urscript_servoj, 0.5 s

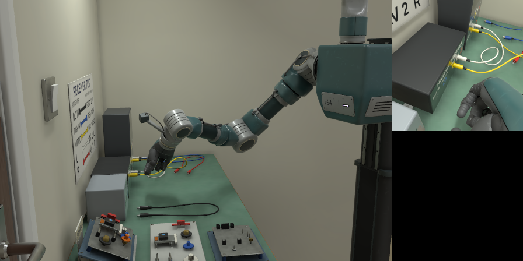R joints 35 26 -30 91 -1 -107 129, 614 -270 90, 48 3 -88, -21 -97 -15, 7, tips 17 31 106, 18 63 108, 6 43 74, -10 41 65, -22 39 59. Torso joints 727. Base. Camera 874 922 495, -34 -92 -21, -94 35 -1
servoj([0.6051, 0.4528, -0.5191, 1.5841, -0.0165, -1.8653, 2.2549])
rq_move(238)
set_thumb([0.017, 0.031, 0.106])
set_index([0.018, 0.063, 0.108])
set_middle([0.006, 0.043, 0.074])
set_ring([-0.010, 0.041, 0.065])
set_little([-0.022, 0.039, 0.059])
set_torso([0.727])
set_base([0.000, 0.000, 0.0000])

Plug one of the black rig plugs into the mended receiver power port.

servoj([0.6240, 0.2735, -0.7112, 1.3761, -0.2376, -1.8645, 2.4153])
set_index([0.018, 0.062, 0.107])
set_middle([0.006, 0.044, 0.075])
set_ring([-0.010, 0.040, 0.065])
set_little([-0.021, 0.040, 0.059])
set_base([0.000, 0.000, -0.0002])
